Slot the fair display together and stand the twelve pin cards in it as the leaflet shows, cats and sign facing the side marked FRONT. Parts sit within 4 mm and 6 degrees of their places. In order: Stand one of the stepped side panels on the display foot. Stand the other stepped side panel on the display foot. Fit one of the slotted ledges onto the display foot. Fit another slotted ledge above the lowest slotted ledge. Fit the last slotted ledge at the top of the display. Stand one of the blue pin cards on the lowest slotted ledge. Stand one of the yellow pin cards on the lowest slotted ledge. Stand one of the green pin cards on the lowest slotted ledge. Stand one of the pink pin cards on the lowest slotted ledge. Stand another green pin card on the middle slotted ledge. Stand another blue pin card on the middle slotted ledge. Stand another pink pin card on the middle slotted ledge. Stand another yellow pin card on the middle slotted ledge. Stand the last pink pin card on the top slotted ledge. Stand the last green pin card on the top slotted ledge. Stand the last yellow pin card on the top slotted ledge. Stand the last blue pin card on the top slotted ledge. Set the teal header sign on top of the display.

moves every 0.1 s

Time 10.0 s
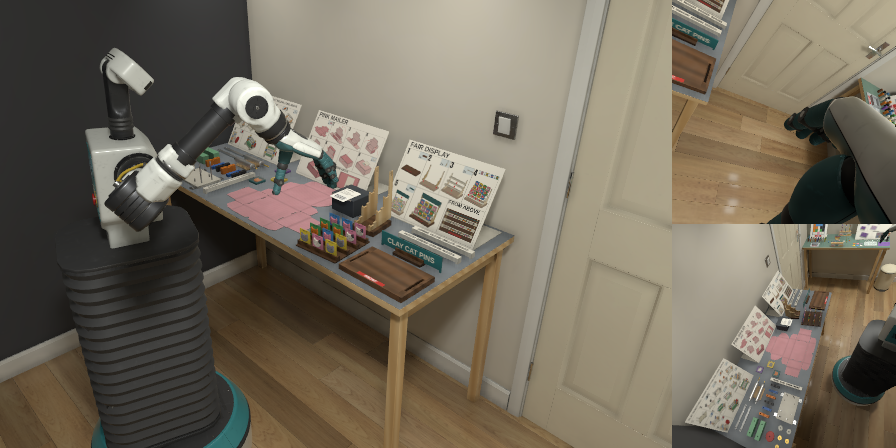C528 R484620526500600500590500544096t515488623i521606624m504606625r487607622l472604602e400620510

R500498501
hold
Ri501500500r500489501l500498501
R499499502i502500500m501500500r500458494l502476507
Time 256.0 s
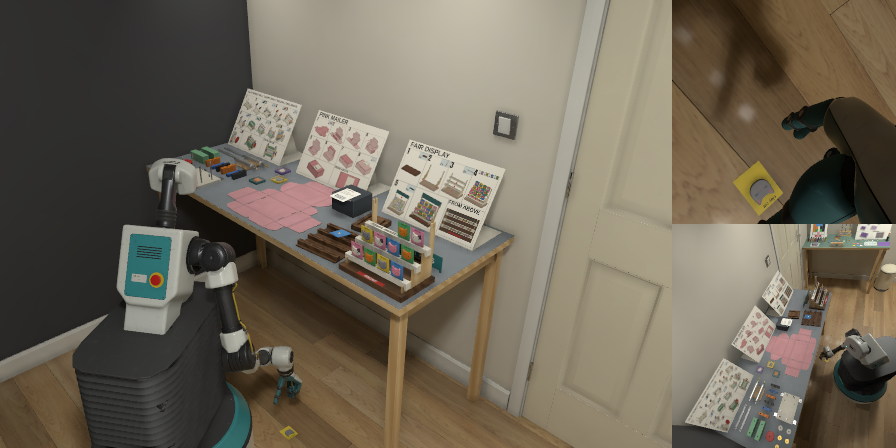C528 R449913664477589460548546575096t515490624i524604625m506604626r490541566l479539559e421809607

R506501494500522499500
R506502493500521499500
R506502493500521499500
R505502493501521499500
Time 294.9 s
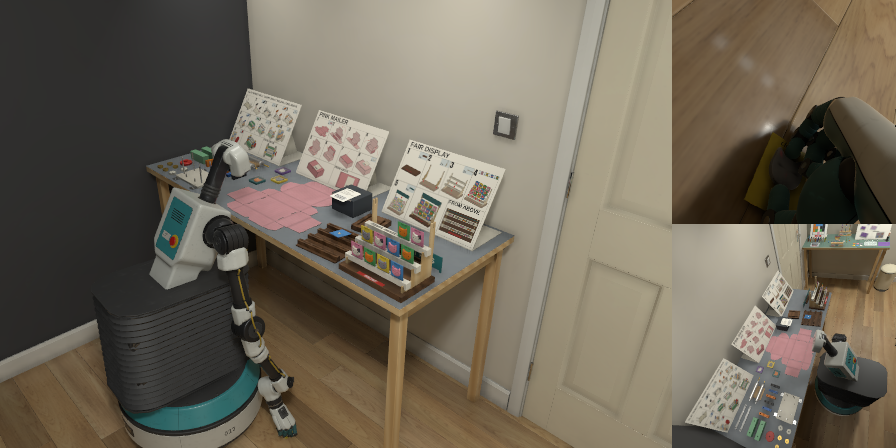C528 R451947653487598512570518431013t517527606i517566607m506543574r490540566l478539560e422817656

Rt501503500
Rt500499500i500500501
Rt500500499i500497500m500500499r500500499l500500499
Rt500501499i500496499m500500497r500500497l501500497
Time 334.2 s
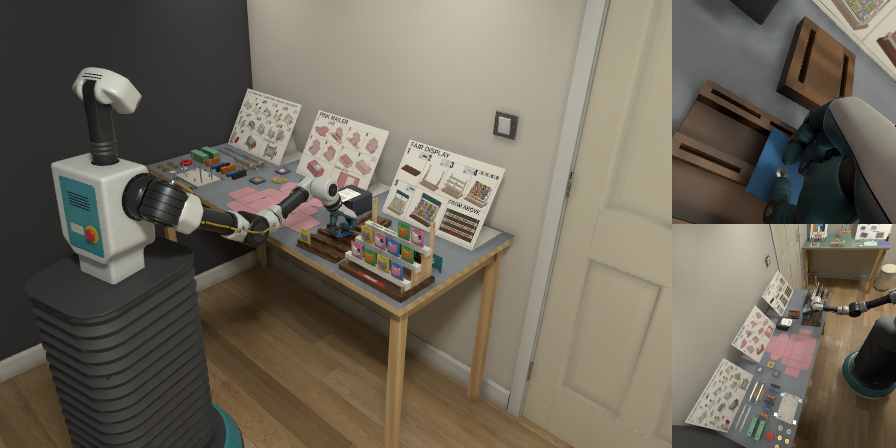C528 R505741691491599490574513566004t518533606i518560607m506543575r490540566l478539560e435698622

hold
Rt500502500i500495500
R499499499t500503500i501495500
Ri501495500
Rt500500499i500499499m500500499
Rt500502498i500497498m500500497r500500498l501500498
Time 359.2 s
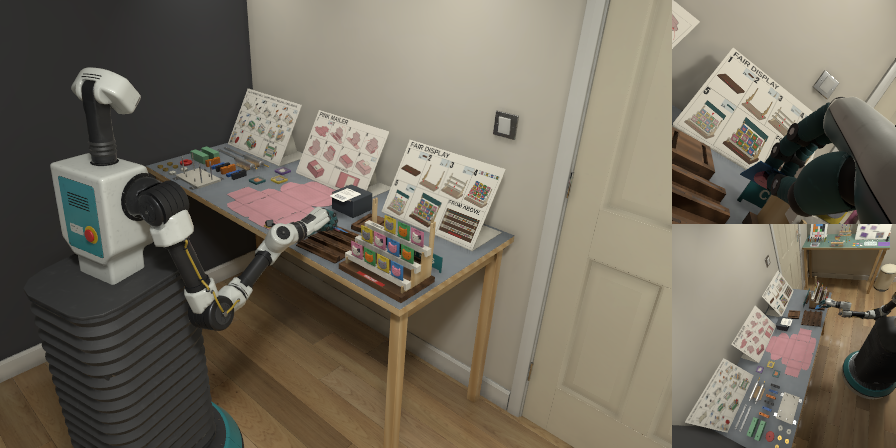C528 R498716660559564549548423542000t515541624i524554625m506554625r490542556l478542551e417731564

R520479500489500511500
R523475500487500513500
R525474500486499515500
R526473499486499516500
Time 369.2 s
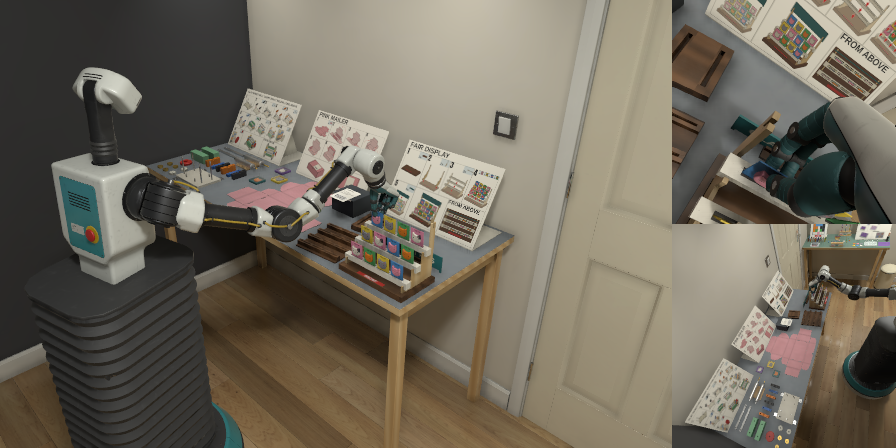C528 R535702657485599499571511570001t516540624i524555625m506555625r490543556l478542551e462683602

Rt500492500i500506500m500506500r500499502l500499503
Rt500494500r500498506
Rr500499505l501498506
Rr500499503l500499504
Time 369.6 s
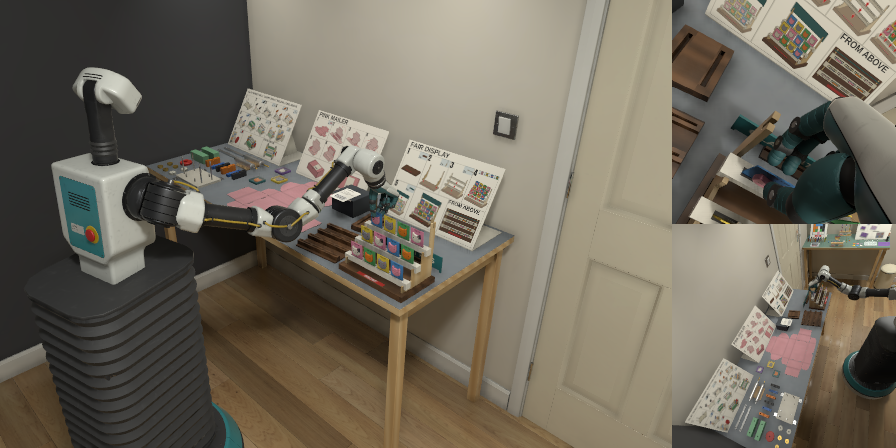C528 R535702657485599499571511570013t515533624i524561625m506561625r490541561l478540554e462683602

R498497500r500500502l500500503
Rr500500502l500500502
Rr500500502
Rr500500502
Rr500500502l501500501
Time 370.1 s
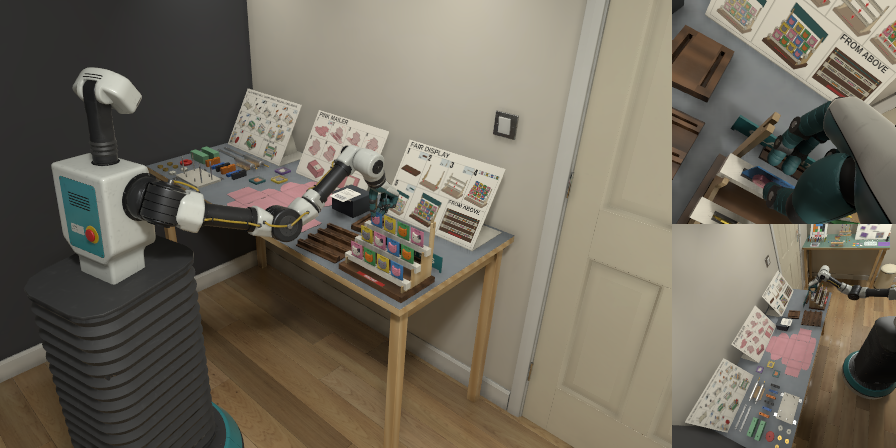C528 R535702657486599499571511570014t516533624i524561625m506561625r490541565l478540558e462683603

hold
R498494499r500499501
R498488499r500499501l500499501
R497478498500499500500t499498500i500502500m500502500
R496469496500497500500
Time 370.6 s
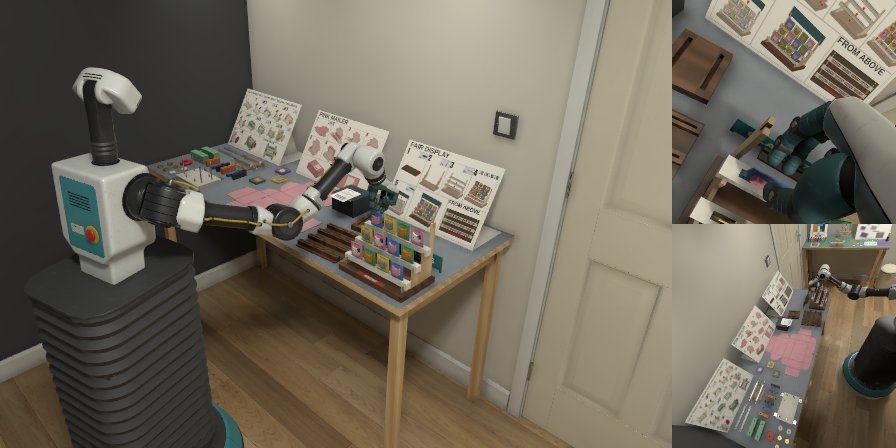C528 R534698657485599499570511570015t515532624i524562625m506562625r490540566l479539560e462681603

R493470490500494499500
R489481481499491498500t500499500
R487493476499489498500
R489497479499491498500
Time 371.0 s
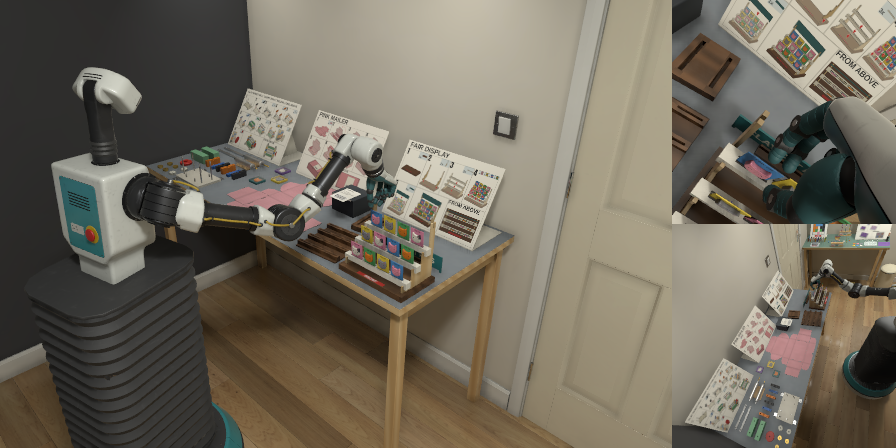C528 R532691651488599497563510577018t515530624i524563625m506563625r490540566l479539560e464681598

R492498487499494499500
hold
hold
hold
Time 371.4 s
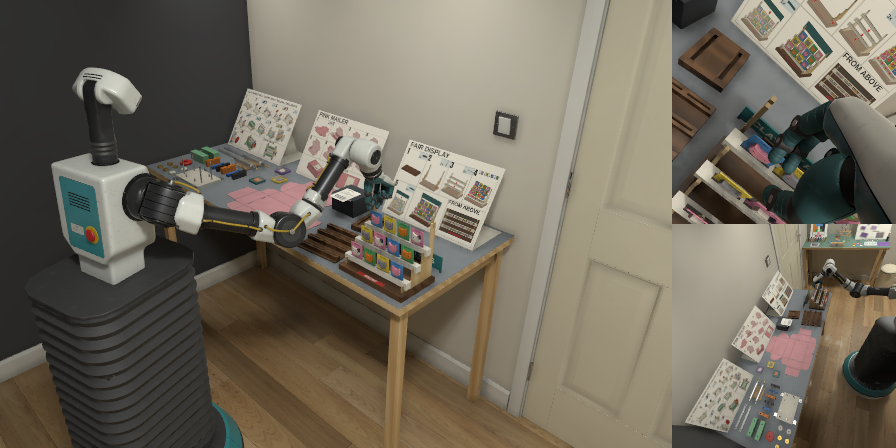C528 R530691648489599496559510580018t515530624i524563625m506563625r490540566l479539560e465683595

R499498499
hold
hold
hold
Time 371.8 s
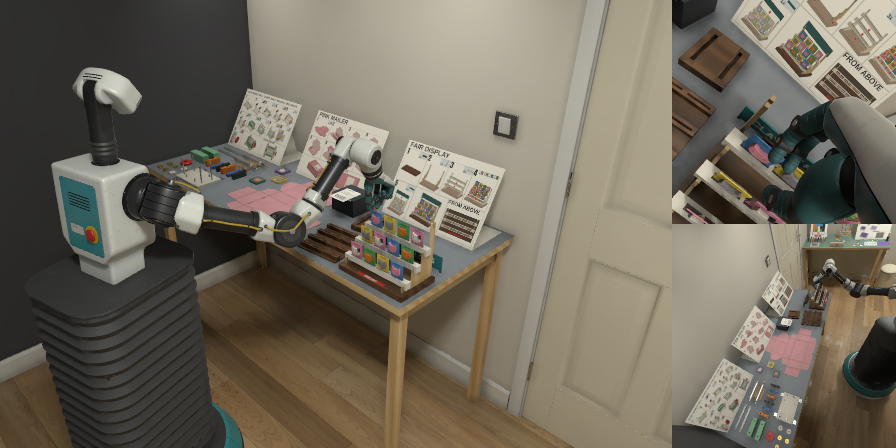C528 R530691647489599496559510580018t515530624i524563625m506563625r490540566l479539560e465683595

R499498499
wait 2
B502499498
B509495493
B519490485
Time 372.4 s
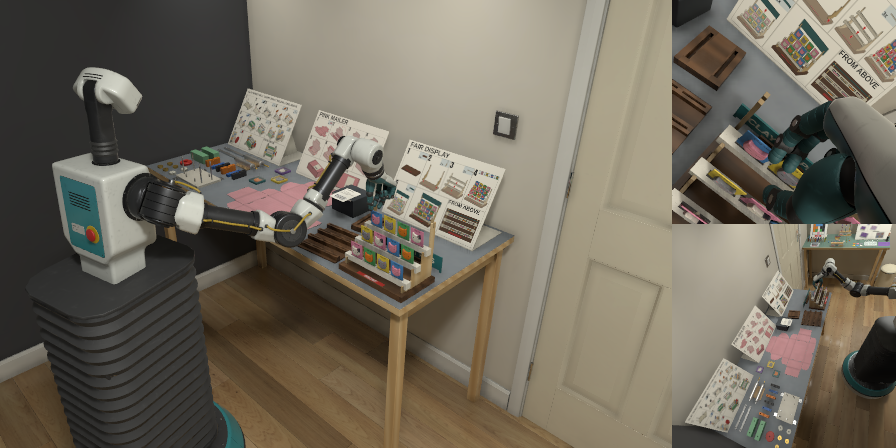C528 R533690646489599496560510579018t515530624i524563625m506563625r490540566l479539560e467683594

B529485477
B536482472
B540480469
B540480469
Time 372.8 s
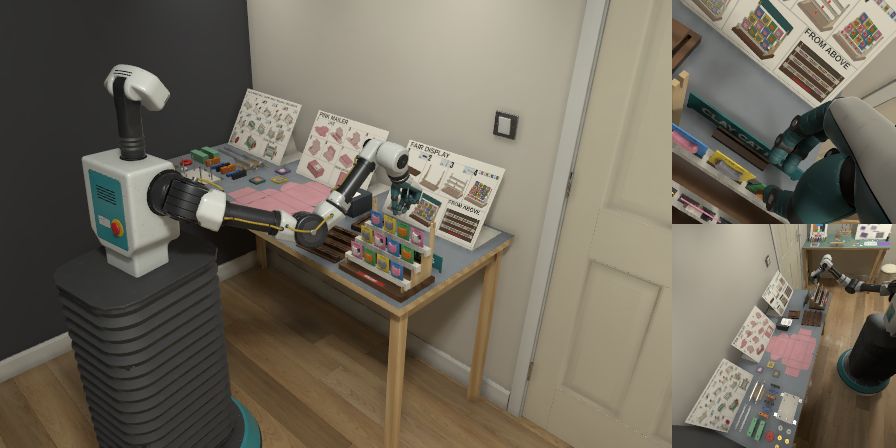C528 R553691640488599497567510574018t515530624i524563625m506563625r490540566l479539560e480683594

B537481471
B530484476
B522489482
B513494489
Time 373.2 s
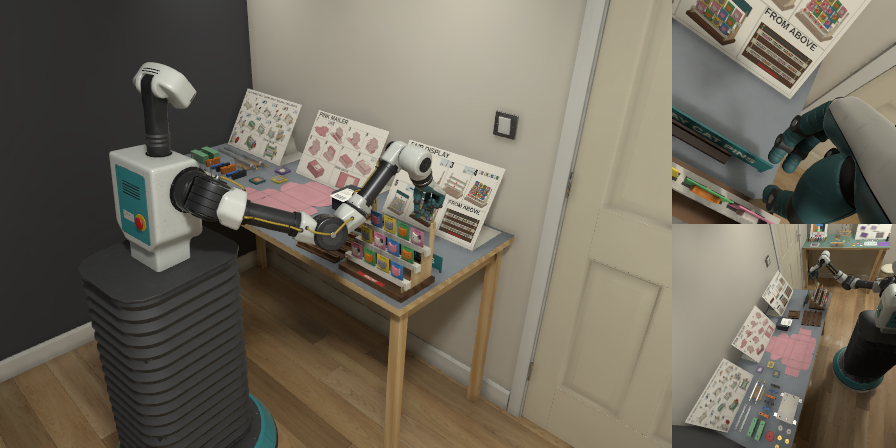C528 R567691633488599498571510569018t515530624i524563625m506563625r490540566l479539560e493683591

hold
hold
hold
hold
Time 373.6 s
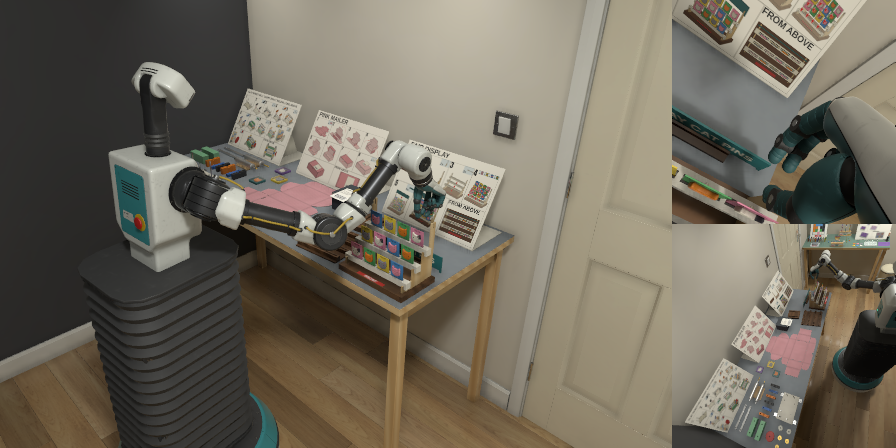C528 R567690633488599498571510569018t515530624i524563625m506563625r490540566l479539560e494683591

hold
hold
hold
hold
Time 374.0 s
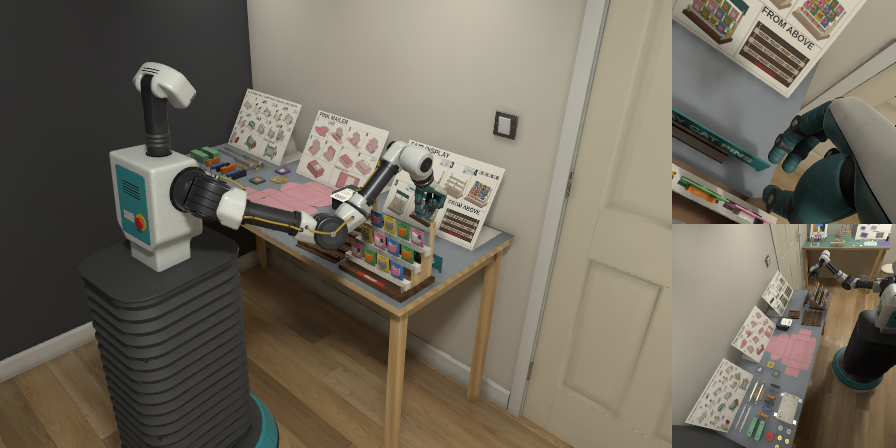C528 R567691633488599498571510569018t515530624i524563625m506563625r490540566l479539560e494683591

hold
hold
hold
R498504505
R497510510
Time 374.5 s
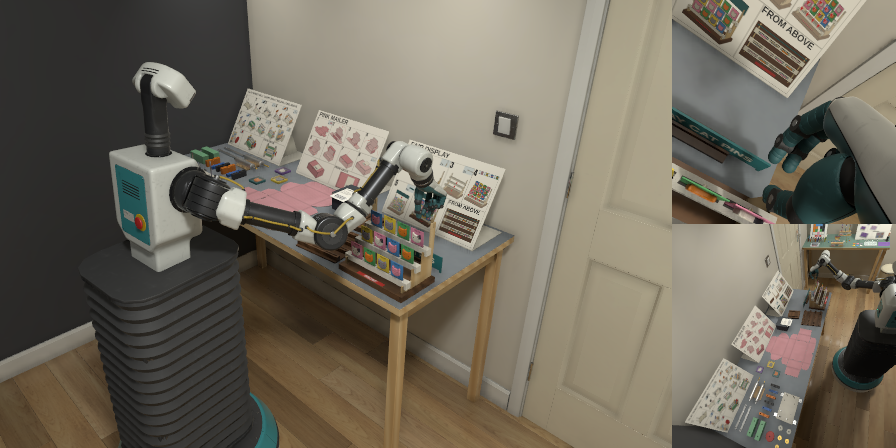C528 R567691633488599498571510569018t515530624i524563625m506563625r490540566l479539560e494683592

R496521519
R495528525
R494535531
R495537533
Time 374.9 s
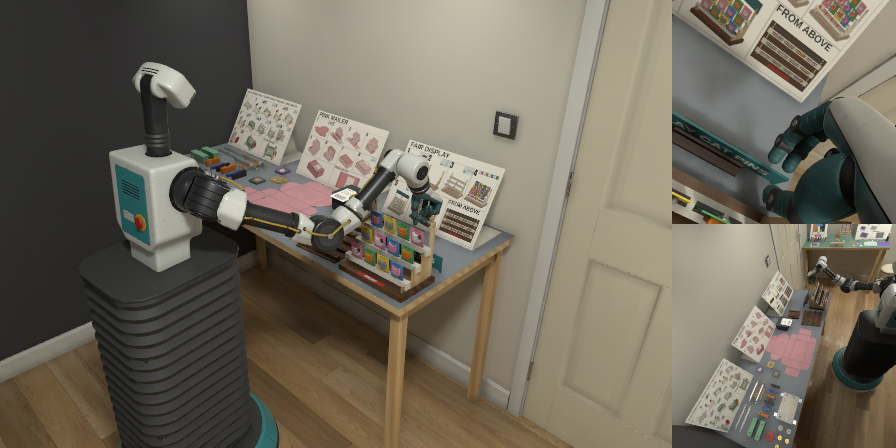C528 R566702642488599498571510569018t515530624i524563625m506563625r490540566l479539560e491687597

R495539534
R494540534
R494537530
R495534526
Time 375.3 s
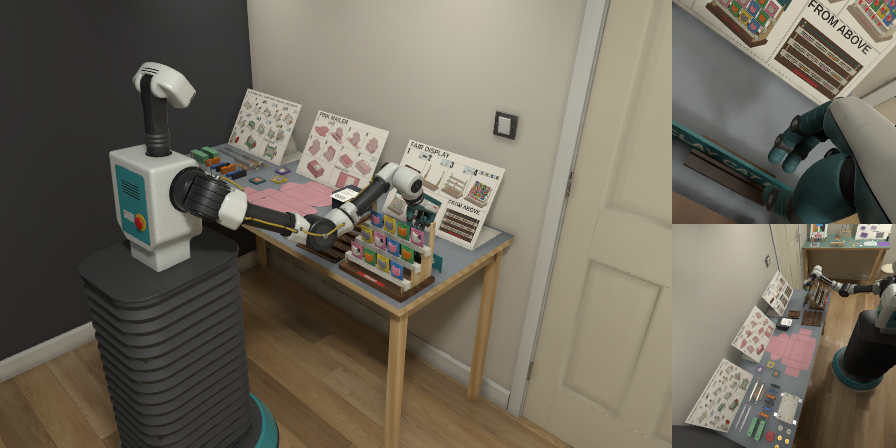C528 R565717655488599497571511569018t515530624i524563625m506563625r490540566l479539560e486691605

R497526517
R498519508
R498509502
R498503499500500500500
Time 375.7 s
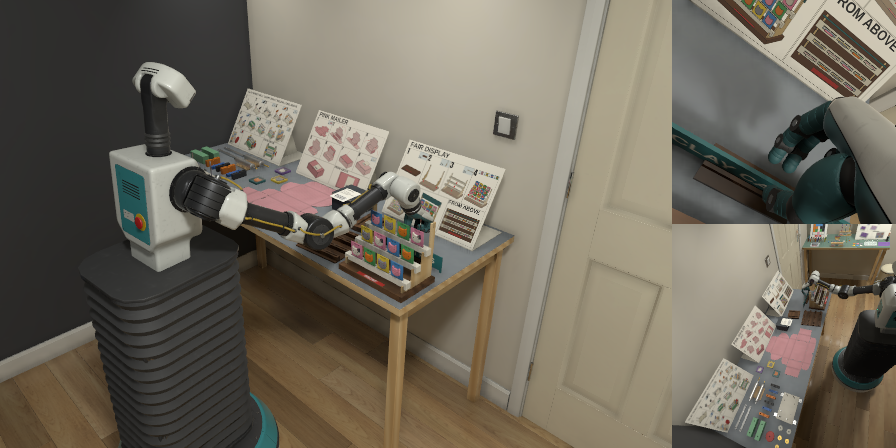C528 R564726659488599497571511569018t515530624i524563625m506563625r490540566l479539560e484693608

hold
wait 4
R499497501
hold
hold
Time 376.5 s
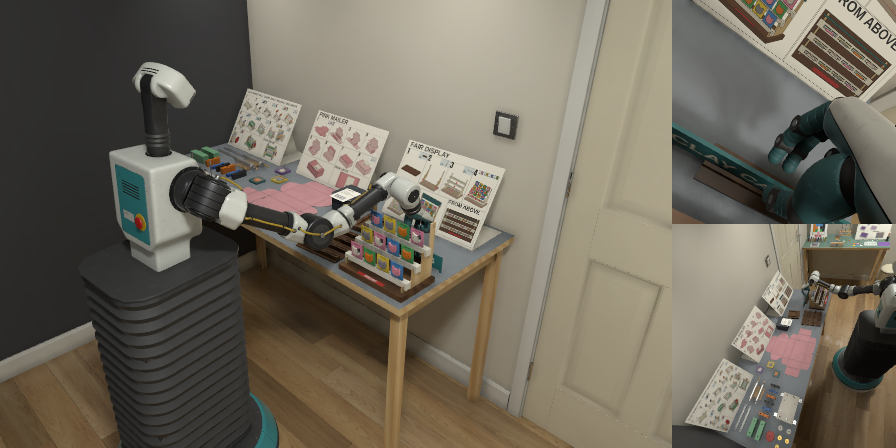C528 R564726660488599497571511569018t515530624i524563625m506563625r490540566l479539560e484692609

R498498500
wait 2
R498504499
R498510499t500505500i500496500m500495500
R498514499
